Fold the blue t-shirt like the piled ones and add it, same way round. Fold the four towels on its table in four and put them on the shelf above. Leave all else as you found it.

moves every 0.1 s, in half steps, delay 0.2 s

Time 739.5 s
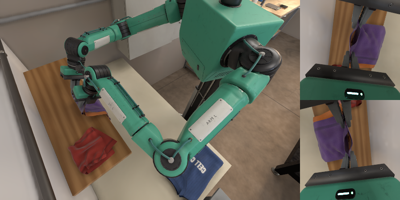C554 R412634357478586453432452444004e463610463 L427635339447584493568548555006e522606280

R467470472500500503500 L467470472498500501500
R468470473498500504500 L468470473497498502500
R467470475 L468468473
R467468475497502502500 L468466473498500504500
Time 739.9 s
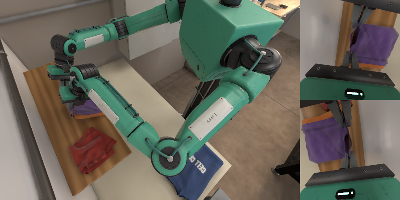C554 R405629350478586453432452444004e461605454 L419629332447584492568548555006e520602281

R468466473498502504500 L468466473
R468466473498500504500 L470468472497500502500
R468466473498500504500 L470464475497500502500
R472468478 L472468478498500504500
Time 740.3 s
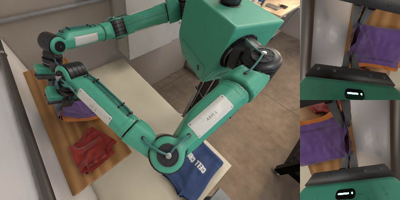C554 R397622344477584452433450445004e460599446 L412623326445583491567550555006e517598282

R483478487 L483478487
hold
L504496502
hold
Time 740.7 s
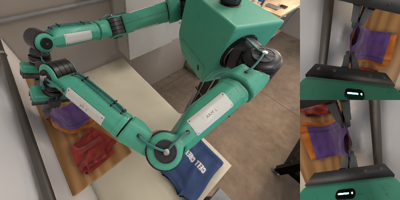C554 R392617340476584451433449446004e460594440 L406618322444582490566552554006e516595282

hold
R502498503
R501498504 L502500503
R502498506
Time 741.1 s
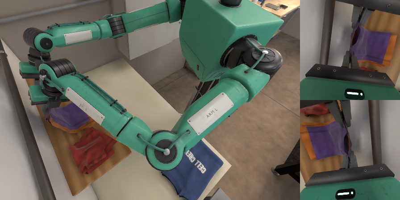C554 R392617340475584451433449446004e460594440 L407618322444582490566552554006e516595282

L504498505
hold
hold
hold
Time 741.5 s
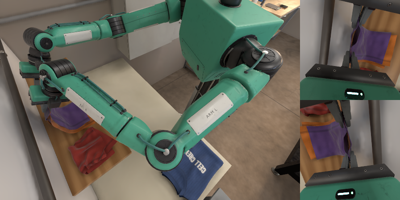C554 R392617340476584451433449446004e459594441 L407618322444582490566552554006e516595282

hold
hold
hold
R504510502500500503500 L504510499e498500501
